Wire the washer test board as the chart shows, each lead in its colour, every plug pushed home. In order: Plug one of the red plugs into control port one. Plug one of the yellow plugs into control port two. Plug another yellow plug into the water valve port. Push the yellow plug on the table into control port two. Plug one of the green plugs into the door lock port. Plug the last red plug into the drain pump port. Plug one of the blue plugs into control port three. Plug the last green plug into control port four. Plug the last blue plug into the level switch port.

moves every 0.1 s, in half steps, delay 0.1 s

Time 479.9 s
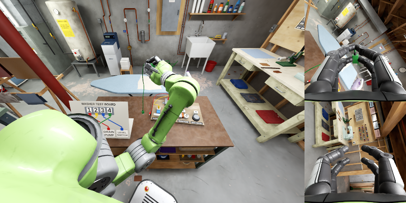C546 R687554284579511560522403489030t518477647i518523647m482523647r482477647e588604227 L499565363456508590555424534000t519504646i518495647m482487645r482514646e488619277

L476598490
L484592492
L492584496
L496574498
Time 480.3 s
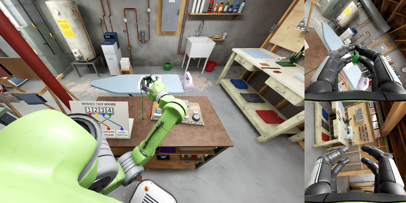C546 R687554284579511560522403489030t518477647i518523647m482523647r482477647e588604228 L496585361456509589555424534000t519504646i518495647m482487645r482514646e477629269

L498564500
L502554502
L512548508
L522546516
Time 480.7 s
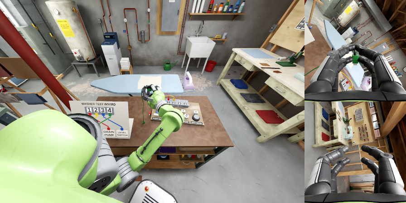C546 R687554284579511560522403489030t518477647i518523647m482523647r482477647e588604228 L497597362455509589555424535000t519504646i518495647m482487645r482514646e473633267

L536546526498502504500
L548550532498506510500
Re500498500 L556554536498512518500e520518514
L558560538498514522500
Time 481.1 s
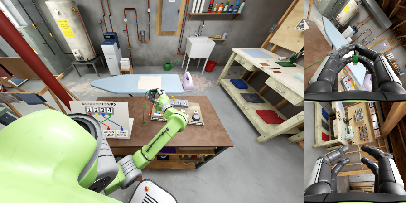C546 R687555284579511560522403489030t518477647i518523647m482523647r482477647e588604228 L508609369458506591562429534000t519504646i518495647m482487645r482514646e477635270

L556566538496516528500
L554568538496520530500
R496498498 L554574536496520530500
L554578536496520532500
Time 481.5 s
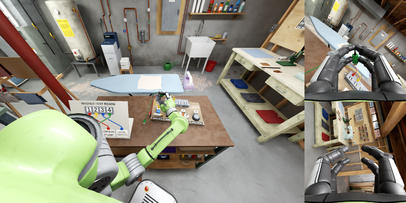C545 R678550284580511559521403489030t518477647i518523647m482523647r482477647e579600228 L512620379469501595579445526000t519504646i518495647m482487645r482514646e471634274

L554582536496520532500
L550580534496520532500
L548578532496520532500
L546580532496522532500
